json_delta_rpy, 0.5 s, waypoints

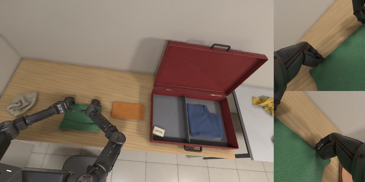R 591 -83 808, 4 0 -100, 100 4 4, 0, tips 12 39 101, 21 45 105, 3 48 104, -11 43 102, -23 44 92. L 589 92 808, 4 0 -100, -100 3 -4, 0, tips 12 -38 103, 18 -41 105, 3 -41 107, -11 -38 102, -23 -40 92. Base. Camera 181 -328 1965, 45 -7 -89, 7 -99 12

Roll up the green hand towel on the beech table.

{"right": {"position": {"x": 14.3, "y": -0.1, "z": 1.4}, "rotation": {"roll": 0.1, "pitch": -0.8, "yaw": 0.0}, "thumb": {"thumb_x": 4.2, "thumb_y": 21.7, "thumb_z": -11.9}, "index": {"index_x": -5.0, "index_y": -16.6, "index_z": -7.3}, "middle": {"middle_x": 0.8, "middle_y": -9.5, "middle_z": -3.4}, "ring": {"ring_x": 0.0, "ring_y": -1.6, "ring_z": 0.0}, "little": {"little_x": 0.1, "little_y": -0.8, "little_z": -0.1}}, "left": {"position": {"x": 14.9, "y": 0.1, "z": 1.6}, "rotation": {"roll": 0.1, "pitch": -0.7, "yaw": 0.0}, "thumb": {"thumb_x": 5.1, "thumb_y": -26.1, "thumb_z": -15.5}, "index": {"index_x": -1.7, "index_y": 17.0, "index_z": -8.7}, "middle": {"middle_x": 1.4, "middle_y": 10.6, "middle_z": -6.3}, "ring": {"ring_x": 0.0, "ring_y": 0.1, "ring_z": 0.0}, "little": {"little_x": 0.0, "little_y": -0.8, "little_z": 0.0}}, "base": {"forward": -0.3, "left": 0.0, "turn_left": 0.0}}
